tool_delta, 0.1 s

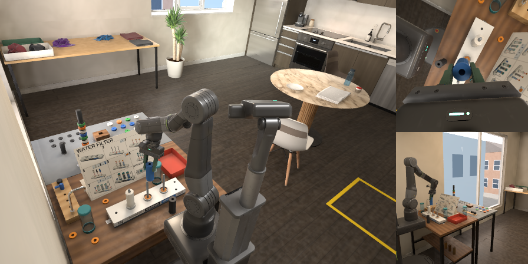R -171 861 938, -10 96 -24, -92 0 38, 39. Base. Camera 1141, 4 56 83, 100 -8 0

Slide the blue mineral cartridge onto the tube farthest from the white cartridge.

R442482478501499500488
